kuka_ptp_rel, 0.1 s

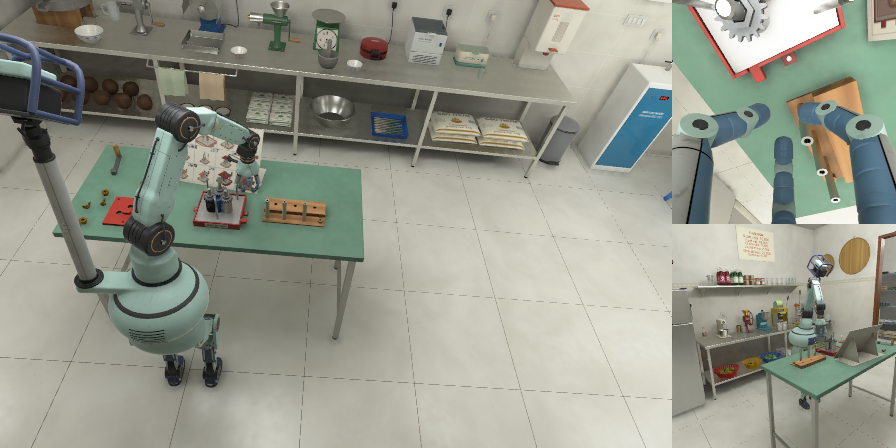R joints 36 21 104 7 49 17, 378 -274 183, 0 1 -100, 54 -84 -1, 29, tips 0 -22 146, 20 11 147, -20 11 146. Torso joints 279. Base. Camera -977 -458 1437, 68 -11 -73, -3 -99 11

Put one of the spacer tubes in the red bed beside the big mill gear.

PTP_REL {A1 1.61, A2 2.30, A3 -2.16, A4 0.21, A5 0.00, A6 -1.75}
GRIP(29.0)
